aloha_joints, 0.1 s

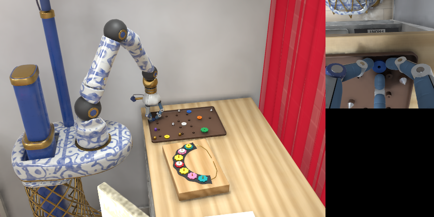R joints -28 24 12 127 -9 30 -11, 344 226 861, 0 1 -100, 52 85 1, 24, tips 0 -20 146, 17 10 146, -17 10 147. Torso joints 521. Base. Camera 245 -1366 1871, 8 85 -52, 99 -12 -4
[-0.488, 0.418, 0.209, 2.209, -0.165, 0.520, -0.200, 0.17, 0.000, -0.020, 0.146, 0.017, 0.010, 0.146, -0.017, 0.010, 0.147, 0.521, 0.000, 0.000, 0.000]

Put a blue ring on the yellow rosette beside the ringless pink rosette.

[-0.488, 0.417, 0.208, 2.210, -0.165, 0.519, -0.199, 0.13, 0.000, -0.016, 0.146, 0.013, 0.008, 0.146, -0.013, 0.007, 0.147, 0.521, 0.000, 0.000, 0.000]
